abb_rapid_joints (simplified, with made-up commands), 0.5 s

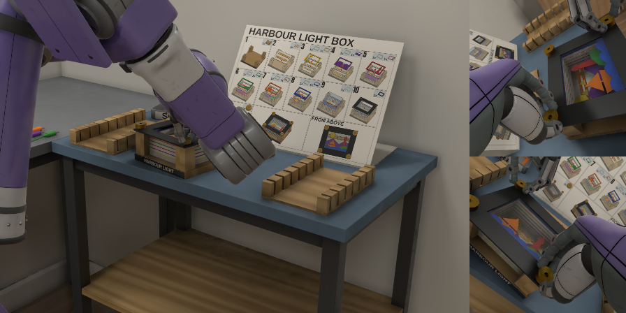R joints 58 19 -58 117 11 -96 56, 448 8 90, -1 1 -100, 99 12 -1, 15, tips 10 32 123, 24 61 125, 7 63 125, -10 41 57. L joints 75 26 -40 63 78 -80 -62, 585 140 91, 1 0 -100, -18 98 0, 15, tips 19 -33 124, 24 -63 125, 5 -62 125, -10 -41 57. Torso joints 456. Base. Camera -526 -816 503, 77 55 -34, 59 -81 2
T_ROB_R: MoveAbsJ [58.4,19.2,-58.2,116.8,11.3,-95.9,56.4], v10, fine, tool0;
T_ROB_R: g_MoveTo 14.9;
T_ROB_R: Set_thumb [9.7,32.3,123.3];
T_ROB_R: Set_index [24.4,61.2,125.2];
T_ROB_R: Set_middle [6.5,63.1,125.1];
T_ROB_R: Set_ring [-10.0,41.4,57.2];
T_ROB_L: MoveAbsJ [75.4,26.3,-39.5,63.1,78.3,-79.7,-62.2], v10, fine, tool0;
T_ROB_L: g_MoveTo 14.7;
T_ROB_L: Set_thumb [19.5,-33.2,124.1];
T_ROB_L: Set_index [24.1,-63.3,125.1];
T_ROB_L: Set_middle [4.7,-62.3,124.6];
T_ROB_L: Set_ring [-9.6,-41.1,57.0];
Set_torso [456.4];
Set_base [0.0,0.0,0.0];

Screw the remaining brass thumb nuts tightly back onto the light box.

T_ROB_R: MoveAbsJ [58.4,16.8,-58.6,115.8,7.6,-100.6,60.5], v20, fine, tool0;
T_ROB_R: g_MoveTo 0.6;
T_ROB_R: Set_thumb [17.6,42.2,120.8];
T_ROB_R: Set_index [22.8,56.4,123.8];
T_ROB_R: Set_middle [6.0,57.9,123.2];
T_ROB_R: Set_ring [-10.0,42.6,55.8];
T_ROB_L: MoveAbsJ [77.5,24.7,-40.2,58.6,80.0,-82.9,-69.5], v40, fine, tool0;
T_ROB_L: g_MoveTo 0.2;
T_ROB_L: Set_thumb [15.9,-42.2,121.6];
T_ROB_L: Set_index [22.9,-58.2,123.5];
T_ROB_L: Set_middle [5.3,-58.0,123.1];
T_ROB_L: Set_ring [-10.3,-42.9,55.4];
